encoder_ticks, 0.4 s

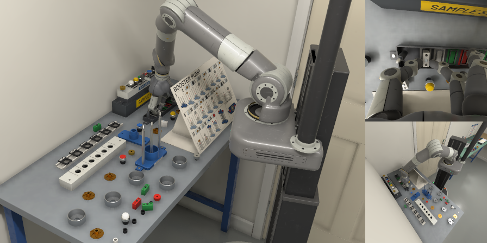R joints 12 58 -36 99 46 38 19, 518 -382 899, 9 -11 -99, -32 -94 8, 13, tips 0 -19 176, 30 99 175, 0 17 178, -30 99 175. Torso joints 893. Base. Camera 140 1292 1903, 13 -84 -53, -98 -19 6
2184,2708,1641,3173,2573,2483,2262,13,0,-19,176,30,99,175,0,17,178,-30,99,175,893,0,0,2048

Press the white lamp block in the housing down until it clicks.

2178,2696,1634,3179,2563,2491,2265,19,0,-22,176,30,113,166,0,20,177,-30,113,166,893,0,0,2048
